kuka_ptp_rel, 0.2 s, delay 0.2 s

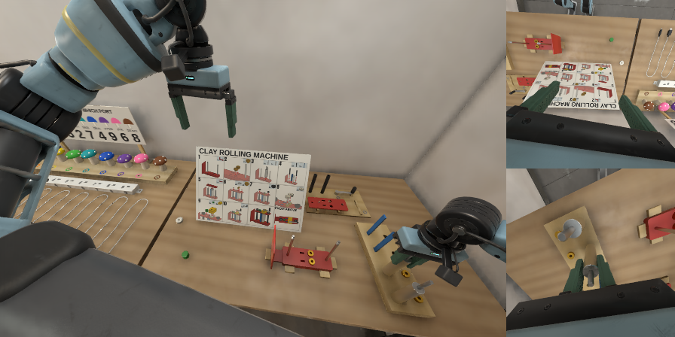R joints 90 59 -88 109 -101 81 -132, 440 -306 120, 1 1 -100, -4 100 1, 24. L joints 121 44 -73 99 -73 115 -119, 440 235 434, 0 0 -100, 0 100 0, 110. Torso joints 484. Base. Camera 137 26 615, 72 24 -65, 31 -95 0

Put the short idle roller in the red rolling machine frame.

R: PTP_REL {A1 2.08, A2 -5.99, A3 1.37, A4 -2.31, A5 1.43, A6 3.15, A7 2.19}
R: GRIP(13.4)
L: PTP_REL {A1 -0.01, A2 0.05, A3 0.01, A4 -0.01, A5 -0.01, A6 0.00, A7 -0.06}
